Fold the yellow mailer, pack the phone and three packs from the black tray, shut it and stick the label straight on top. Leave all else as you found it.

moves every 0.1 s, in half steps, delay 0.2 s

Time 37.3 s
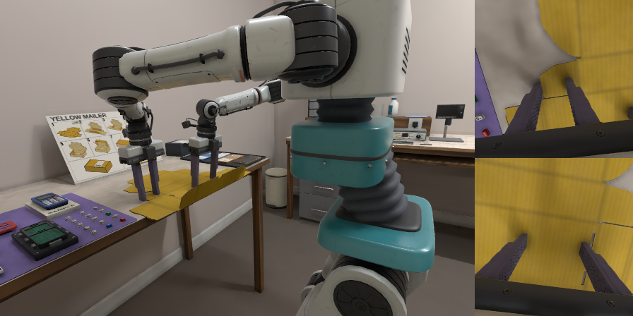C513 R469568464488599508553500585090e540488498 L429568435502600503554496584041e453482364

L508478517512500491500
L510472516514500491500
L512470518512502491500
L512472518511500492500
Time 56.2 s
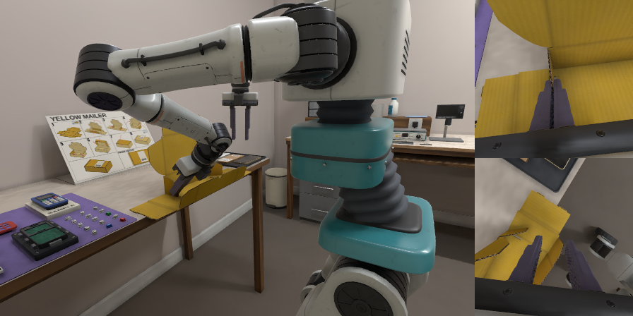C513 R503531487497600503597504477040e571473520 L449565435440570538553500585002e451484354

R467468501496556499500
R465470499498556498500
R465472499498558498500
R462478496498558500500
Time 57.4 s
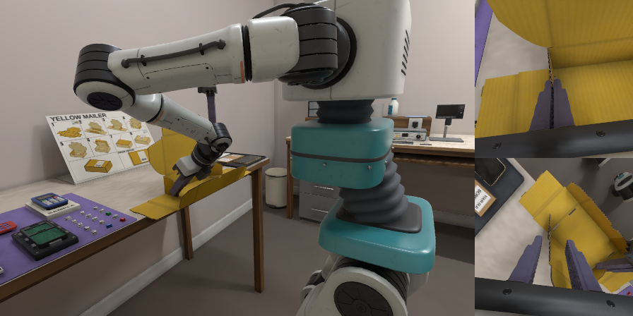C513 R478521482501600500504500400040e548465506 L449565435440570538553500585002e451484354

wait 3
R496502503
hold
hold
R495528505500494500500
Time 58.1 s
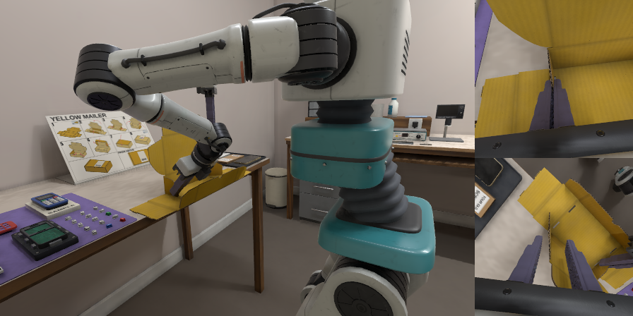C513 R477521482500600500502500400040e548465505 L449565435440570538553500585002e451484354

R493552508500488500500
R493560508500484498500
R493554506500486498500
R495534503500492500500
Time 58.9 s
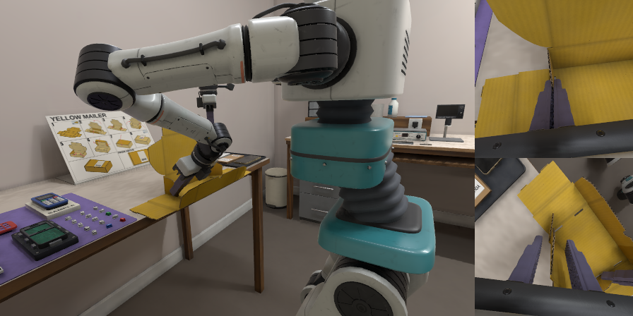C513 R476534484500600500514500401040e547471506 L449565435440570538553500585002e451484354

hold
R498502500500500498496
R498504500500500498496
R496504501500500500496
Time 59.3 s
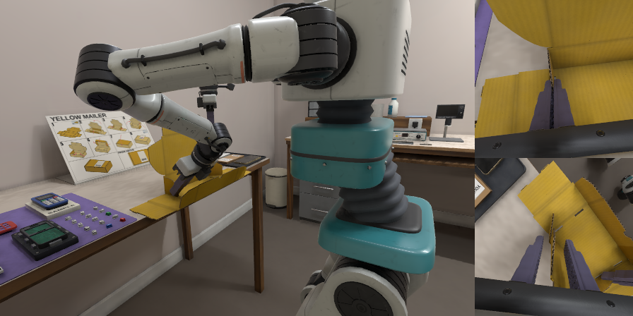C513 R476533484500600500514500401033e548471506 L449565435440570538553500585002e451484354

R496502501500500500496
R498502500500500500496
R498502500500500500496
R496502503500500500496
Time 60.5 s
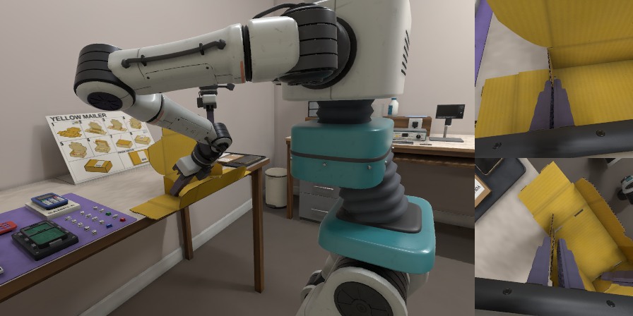C513 R476534484500600500514500401009e547471506 L449565435440570538553500585002e451484354

R498502500
R498502500498500498497
hold
hold
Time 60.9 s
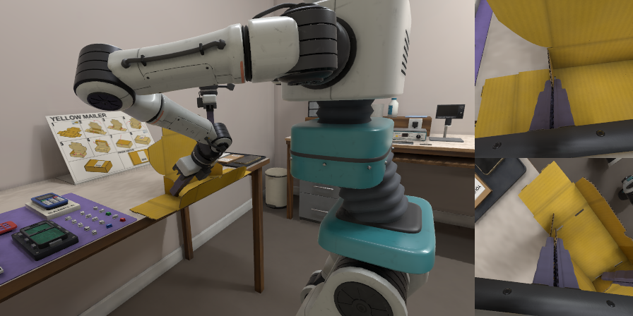C513 R476534484500600501514501401002e548471506 L449565435440570538553500585002e451484354

R498502500500500500505
hold
hold
hold
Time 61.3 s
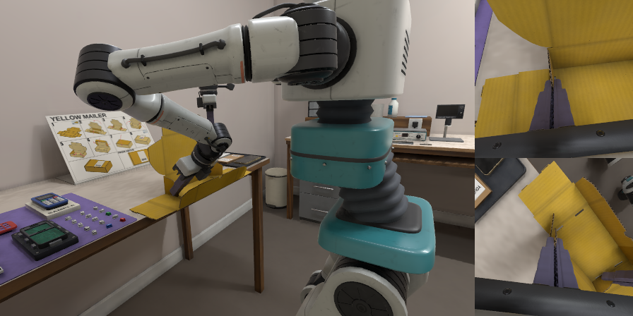C513 R476533484500600501514501401002e547471506 L449565435440570538553500585002e451484354

R496502501498498500500
R495502505498486500500
R493502508498474500500
R494502509498470500500
R494502509498468500500
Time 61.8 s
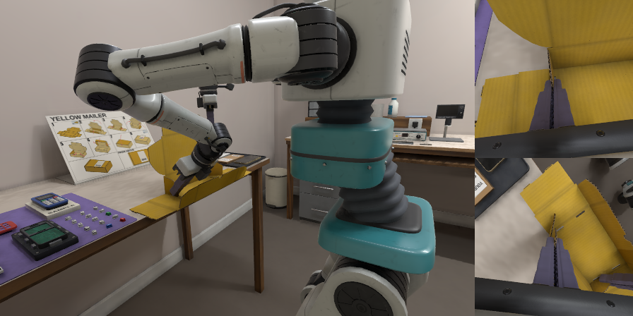C513 R476534484500600500521500402002e547471506 L449565435440570538553500585002e451484354

R494502509498468500500
R492502510498468502500
R492502510498466502500
R492502510498466500500
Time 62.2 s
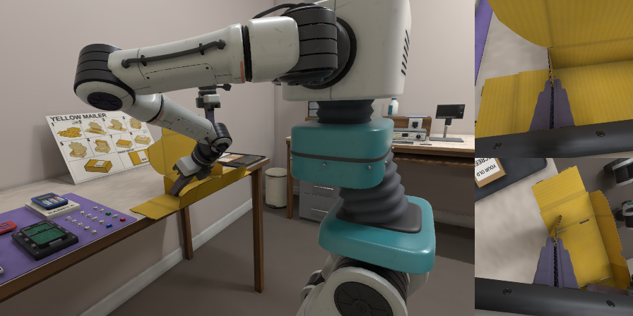C513 R476534486501600500544500410002e547471506 L449565435440570538553500585002e451484354

R491502508498466500500
R489502508498468502500
R489502508498468502500
R489502508498466500500
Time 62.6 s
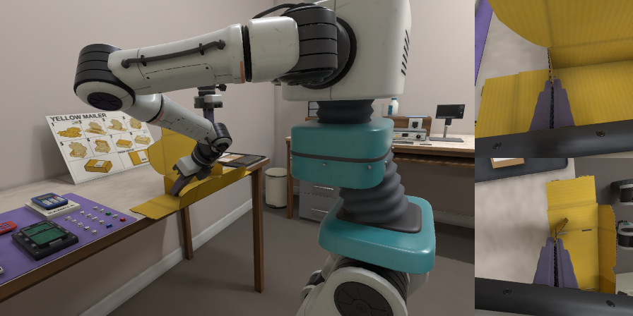C513 R474534488501600500566500425002e546472505 L449565435440570538553500585002e451484354

R489502506498466500500
R489502506498466502500
R489502506498466502500
R487502507498468500500
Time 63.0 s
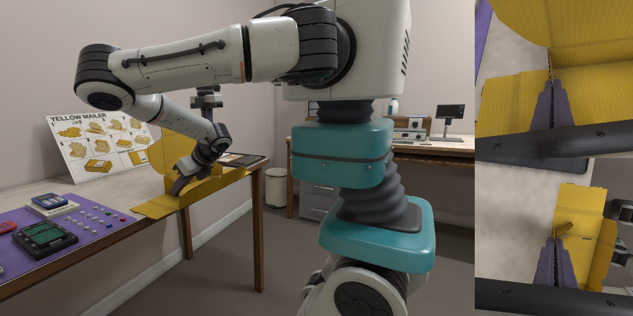C513 R473534489501600500583500445002e545472504 L449565435440570538553500585002e451484354

R487502505498468500500
R487502505500466502500
R486500503500466502500
R488502502500470500500
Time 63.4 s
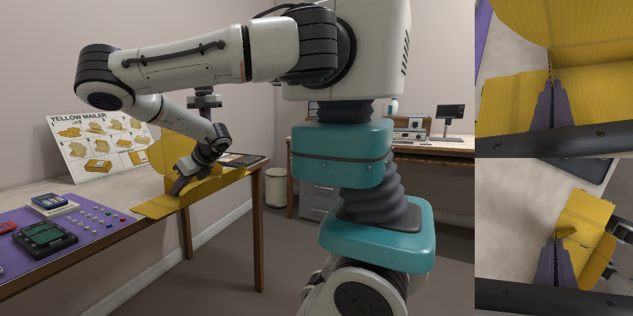C513 R471534490501600500595499468002e544472503 L449565435440570538553500585002e451484354

R491502504498482500500
R495502503
R496502501500500502500
R496500501500500502500
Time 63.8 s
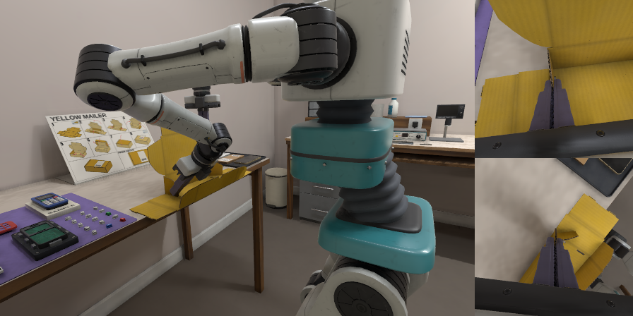C513 R469534491501600500599499486002e542472501 L449565435440570538553500585002e451484354

hold
R496502503
R496502503498500500540
R496502503498500500540
R498502500500500502540
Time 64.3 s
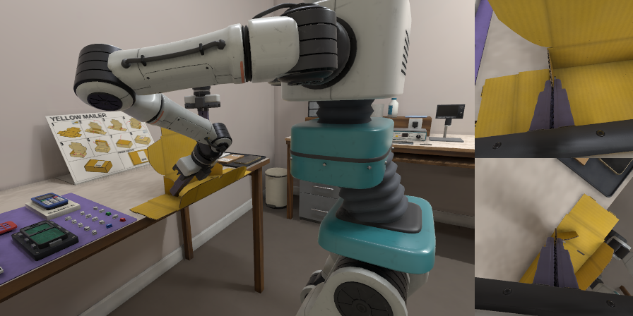C513 R469533490501600500599500486002e543472502 L449565435440570538553500585002e451484354

R498502500500500502540
R496502501500500500540
R496502501498500500534
R498504500
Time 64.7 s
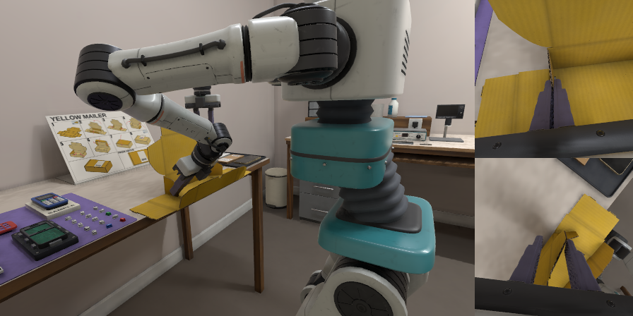C513 R469533491500600500599500486046e543472502 L449565435440570538553500585002e451484354

hold
hold
hold
R522508536495488505500
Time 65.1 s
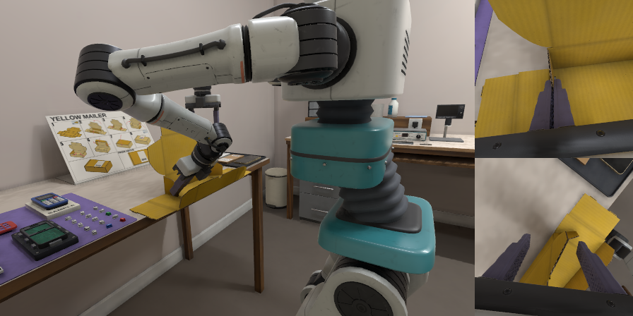C513 R469533491499600500599501486080e543472502 L449565435440570538553500585002e451484354

R545514568492474512460
R546518562492470518460
R532522534493468518460
R521524512495468517500 L501530496497502495500
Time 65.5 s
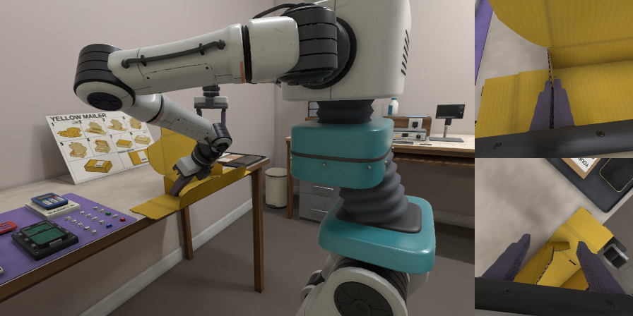C513 R476535500493600496600507498080e552474510 L449565435439570538553500585002e451484354

R515526501497470517500
R511528496497470517460
R509528492498468519460
R509528492498468519460
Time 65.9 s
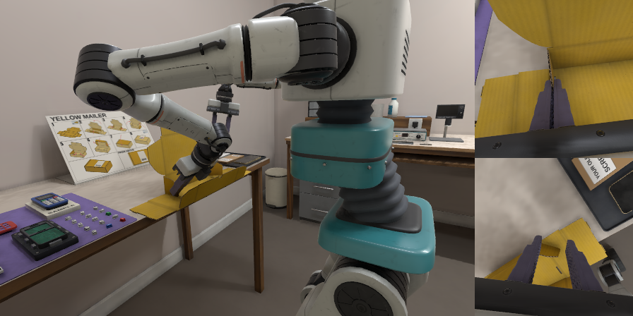C513 R481540502480598490595522522040e567479518 L449565435440570538554500584002e451484354

R509528492498470519500
R506530491498470519500
R504532489498470519500
R501536485498470519500
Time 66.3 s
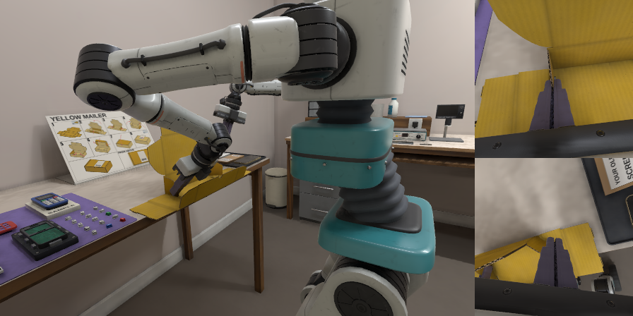C513 R483546500469593483583535544000e577484522 L449565435440570538554500584002e451484354

R495542485500470520500
R482554481502472520500
R474560473504474520500
R486540460511484514500
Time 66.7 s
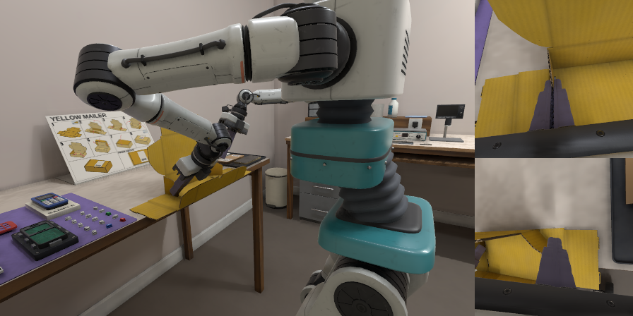C513 R483554496460588474564547561000e584491523 L449565435440570538554500584002e451484354

R502514453520496506500
R504502458522502499500
R497502468520502496500
R492502473519500494500e462488494
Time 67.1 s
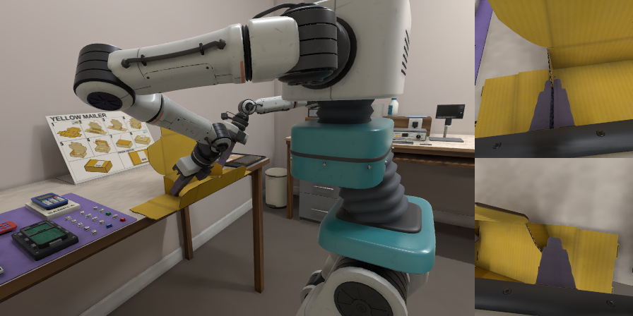C513 R481561487455587480553545572000e584495522 L449565435440570539554500584002e451484354

R493504475519498494500e455484491
R489502478519498494500e457492489
R484502473517496494500e452498484
R481504467515496495500e447494480
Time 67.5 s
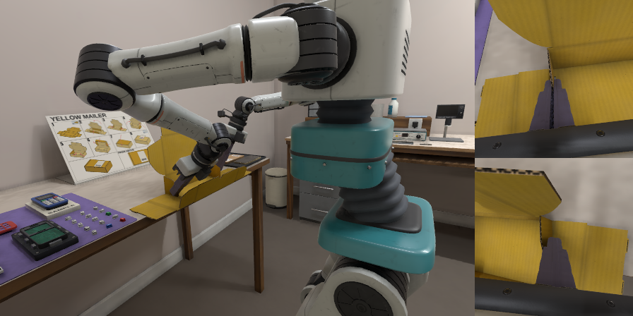C513 R480561482458591494555530578000e576492520 L449565435440570538554500584002e451484354

R476504464515496493500e442494475
R466506464516496490500 L506530499
R453506459514496491500
R446506475511498492500
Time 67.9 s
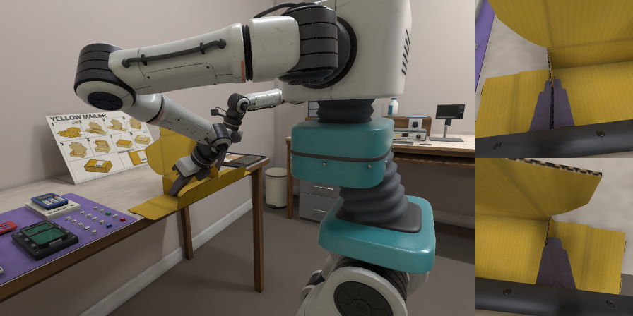C513 R478560479464593509556514582000e565490516 L448565435439570537552500585002e451484354

R448502495
R470500502 L509530502
R490492502
R505458493494498499500
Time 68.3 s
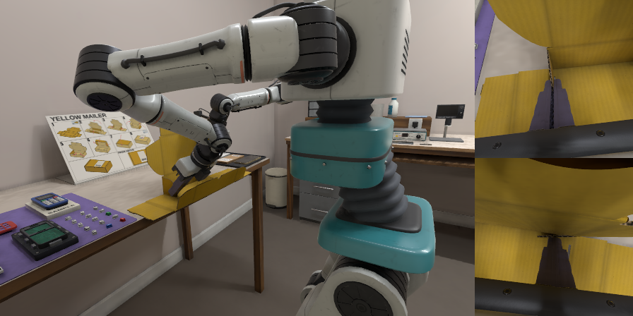C513 R467561474469594514555506583000e550490507 L448565435438569538552500585002e451484354

R523426485491498494500
R554436485489498488500
R580464490489498486500
R595488496489500488500
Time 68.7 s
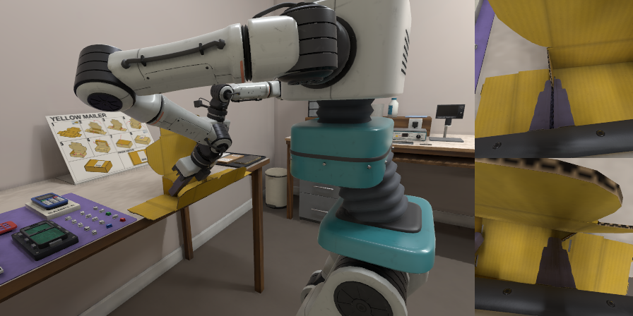C513 R471550471471595509554508583000e551485508 L448565435439569538553500585002e451484354

R602502499489500488500 L508530500
R604508499491498486500
R604508499491498486500
R604506501491498486500
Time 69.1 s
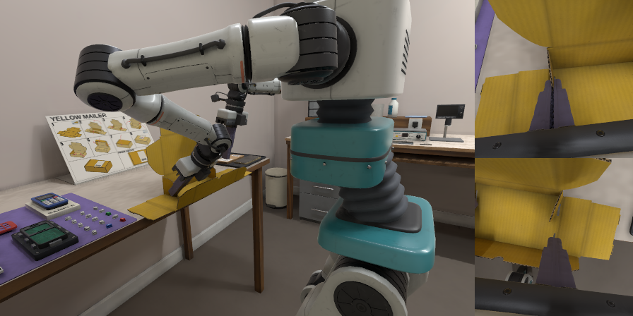C513 R492547470479598502555510583000e562483516 L448565435439569538553500585002e451485354

R598506500491500488500
R559506500494500491500
R520504500
hold
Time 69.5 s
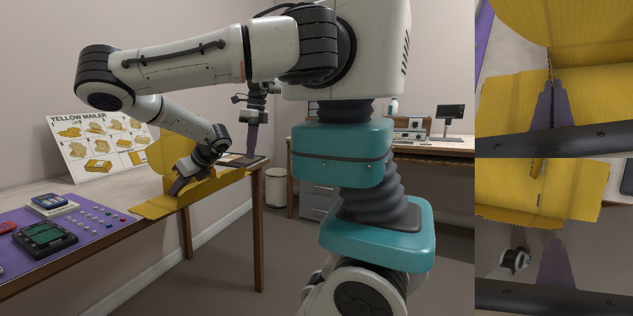C513 R514548470487599496555511583000e577484522 L448565435439569538553500585002e451484354

hold
R499540496
R498574492
R486580501498502500500
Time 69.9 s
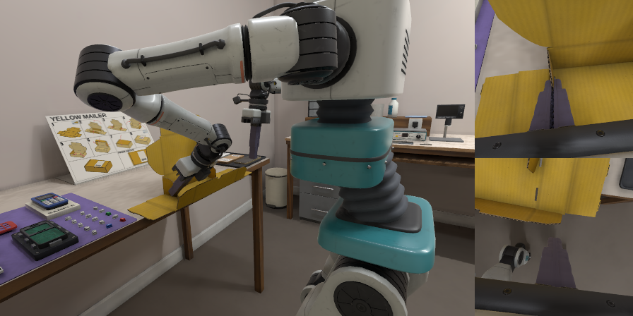C513 R514549469488599496555510583000e579484522 L448565435439569538553500585002e451485354

R470568514500504500500
R457532527502504502500
R444494536503502505500
R437480530504500509500
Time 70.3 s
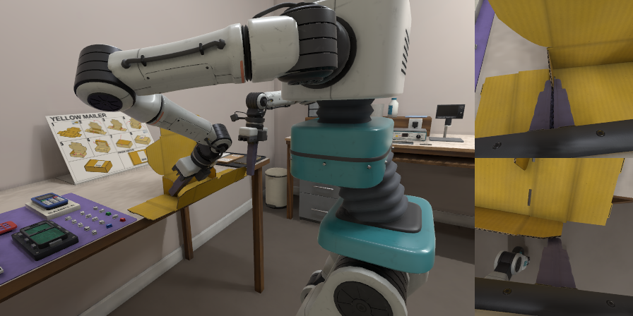C513 R511564471489599496556510582000e577491521 L448565435439569538553500585002e451484354

R436482515506500509500
R437482493507502503500
R444486475508502498500
R456490466507500496500
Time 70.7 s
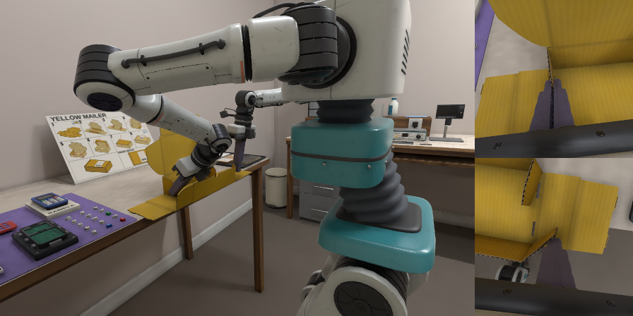C513 R497560475483599500556510582000e571490519 L448565435439569538553500585002e451485354

R470496463507500496500
R481502459507500496500
R489506457507500494500
R497510456
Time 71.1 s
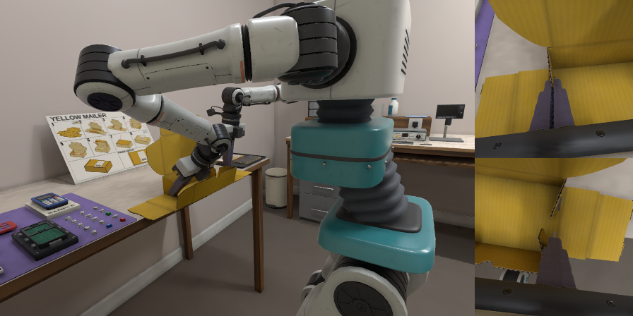C513 R489559467487599506557503582000e557489512 L448565435439569538553500585002e451485354

R504514460
R505510476
R501500494
R492470502498500498500 L508526498
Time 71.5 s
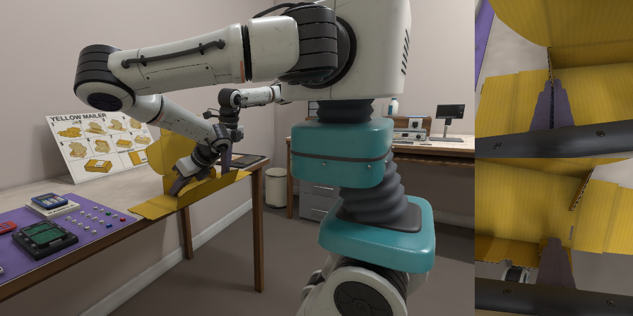C513 R489560458489599508557500582000e550490507 L448565435439569538553500585002e451484354

R485440505497500496500 L508520498494502491500
R486436519497500495500 L508516498494502489500
R489450537494500493500 L508512498
R500476557494500491500 L508508498494502489500
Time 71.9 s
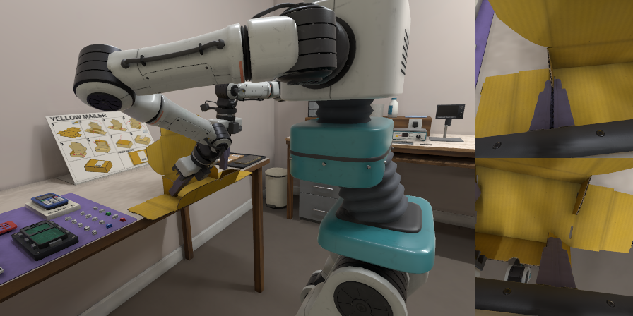C513 R487551459490599507557500582000e548487506 L448565435439570538553500585002e451484354

R508500566496500493500 L508504498494502491500
R505506544497500496500
hold
hold
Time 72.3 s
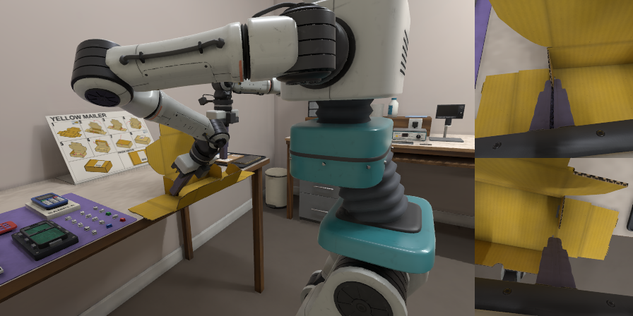C513 R488547471495600503557500582000e552483510 L449565435442573536554500584002e451482354

hold
hold
hold
R502500500
R502500498
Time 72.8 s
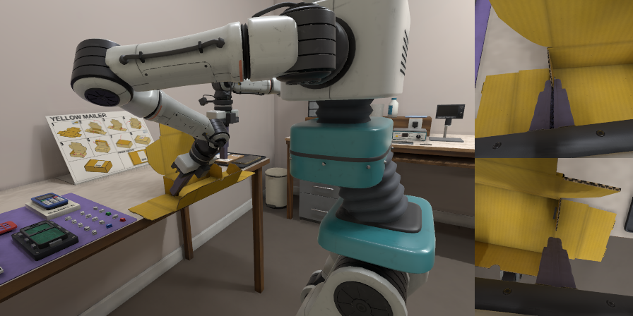C513 R488547471496600503557500582000e553483511 L449565435442573537554500584002e451482354

hold
hold
hold
R537500511
R571500516
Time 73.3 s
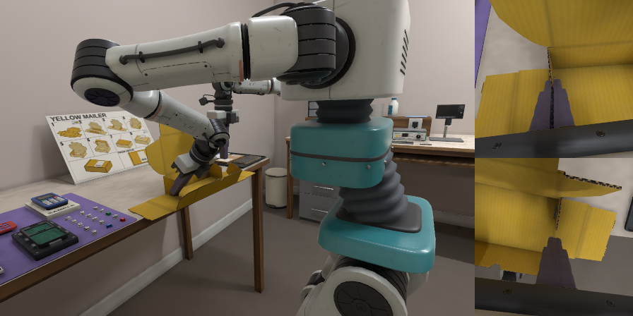C513 R488547471496600503557500582000e553483511 L449565435442573537554500584002e451482354

R580508504500502502500 L502506500497500496500
R574522484503504504500
R560540475505506503500
R544558476503506504500
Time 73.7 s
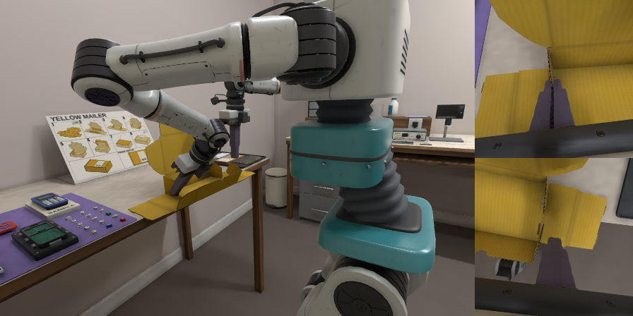C513 R500548473494600503557500582000e563484516 L449565435442573536554500584002e451482354

R522572487
R504578499
R496562503500500500500
R496540503
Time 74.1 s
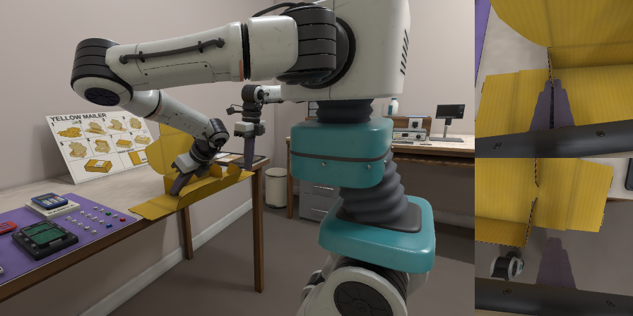C513 R510560468492599506560500580000e568490518 L449565435443573536554500584002e451482354

R493520508500496500500 L500506498
R486506513500494500500
R485500517500494500500 L501506496
R487498517500492500500
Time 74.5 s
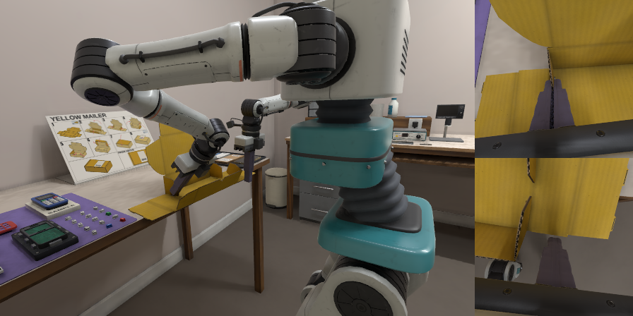C513 R509570469492599506559500580000e569495517 L449565435443574536554500584002e451482354

R487500517500492500500 L501506496
R488494513500494502500
R499462504
R511426494500498500500
